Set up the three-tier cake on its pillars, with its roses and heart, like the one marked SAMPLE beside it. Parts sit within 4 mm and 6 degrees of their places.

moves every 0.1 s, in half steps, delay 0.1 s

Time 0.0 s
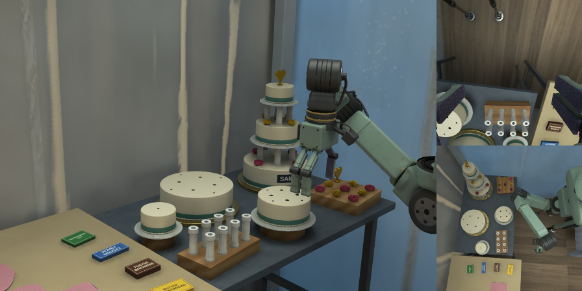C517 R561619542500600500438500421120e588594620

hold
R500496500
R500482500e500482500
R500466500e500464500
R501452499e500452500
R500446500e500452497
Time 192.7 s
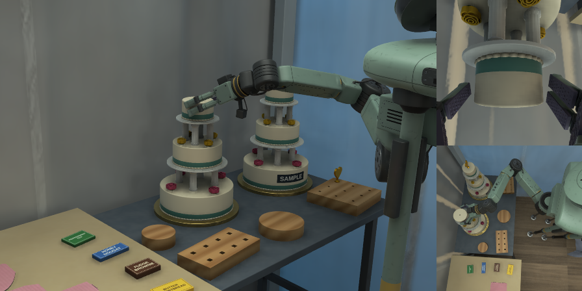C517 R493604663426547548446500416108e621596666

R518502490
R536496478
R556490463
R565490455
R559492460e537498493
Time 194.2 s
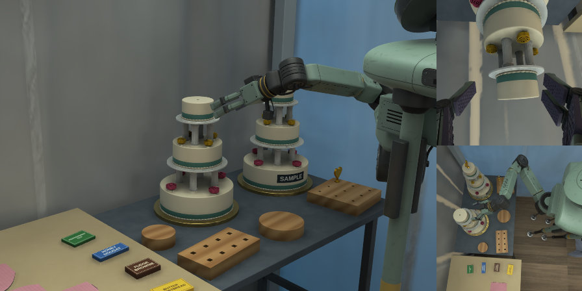C517 R516604655433555550434487426088e634595665

R556524517459542505460
R557524518460544507465
R556524520463544507500
R553524520464544508500e516516499
R550524522464546511500e516520499
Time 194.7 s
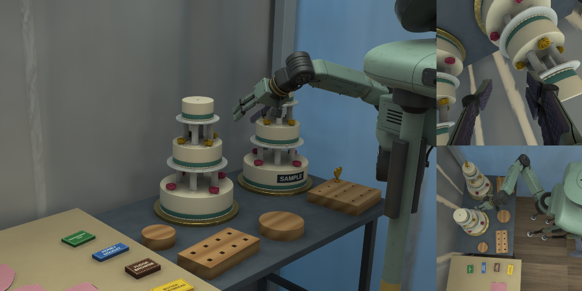C517 R531610660449569551414462466044e639598664

R547526522465548512500e520524501
R547524522468548513500
R547526522467548514500
R546524523468548515500e539496486
R543524523470548514500e540490485
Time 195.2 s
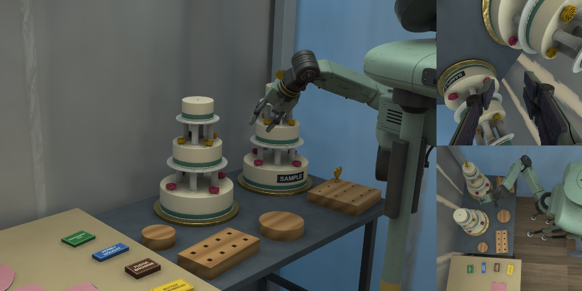C517 R543617666461579547416448518044e646603663

R543524523470550514500e532498487
R537524523471550516500e524518494
R538524525472550517500e523522493
R537522523474548516500e532506487
R538522525472552517500e539490481
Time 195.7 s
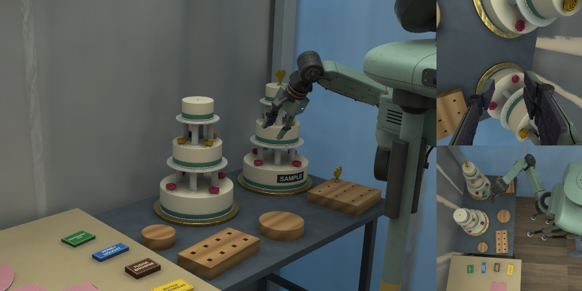C517 R553623672470586541443449564044e655605661

R536522524474552516500
R534522526474552516500
R534522526474550516500
R536522524474552516500
R534522523475552514500
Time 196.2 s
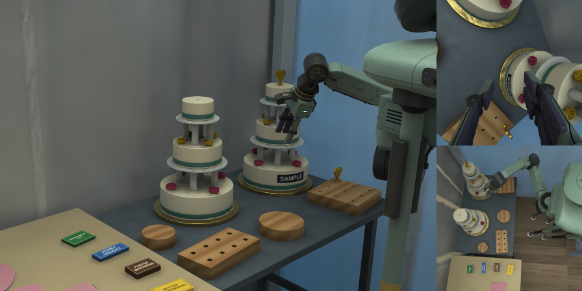C517 R563629679474591532487464592044e662608657

R531522523477552513500
R533522524477552513500
R533520524477552513500
R534520523477554513500
R533520521477552513500
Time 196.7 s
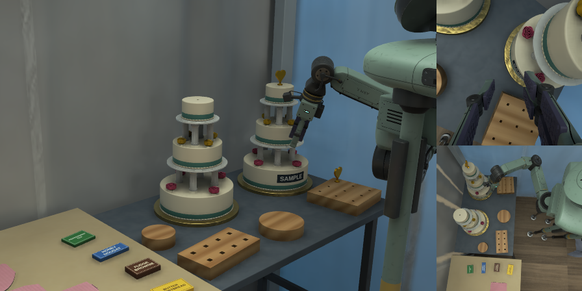C517 R571635685477594523536486592044e667613655

R534522523477554513500
R533522524478554512500
R531522523478554509500e512524492
R533522521478554509500e513524491
R533522521477554510500
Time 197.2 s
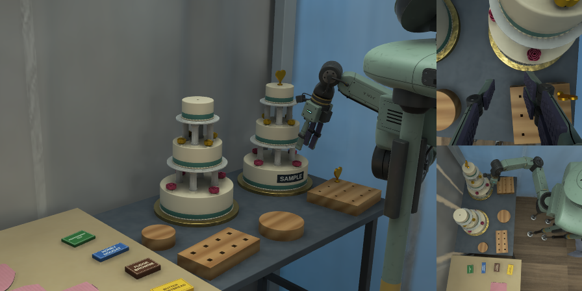C517 R580640691476596515576509564044e671618652

R533520521477554510500
R533520521477554507500
R533522519477554507500
R533522519476554506500
R533520519477554505500
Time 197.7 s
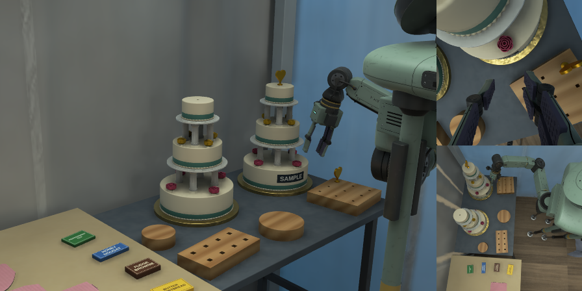C517 R588646697474596506596524517044e675622649

R533520519477554505500
R533522519477556505500
R532522517477554505500
R533520516479554503500e509516489
R533520516479554503500
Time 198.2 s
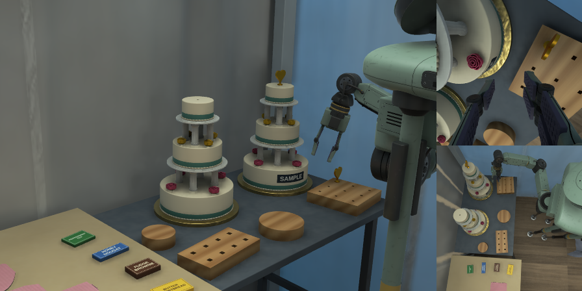C517 R597652702472596499589526463044e678625646

R533520516476552503500
R535520517474554502500
R533518516476554500500
R532518514477554502500
R532518514477552502500
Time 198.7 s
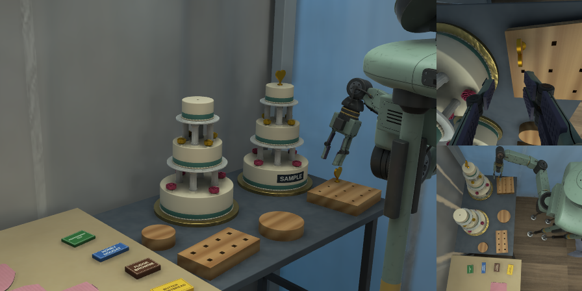C517 R606657706468594493560514421044e680627644

R531516513479548500500
R526514511480542499500
R518510508486532499500
R511506506492520500500
R506502503494510500500
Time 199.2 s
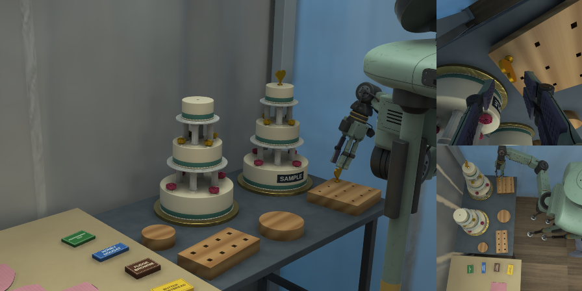C517 R612660708465593490530501405044e681628643

hold
R500500500500500500500
hold
R500502500
R497512503
R496524504501498501500
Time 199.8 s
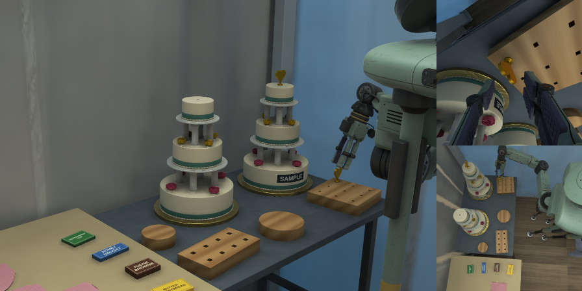C517 R612660709465593489529500404044e681628643

R497536503
R499542501
R500536500
R500524500
R500514500
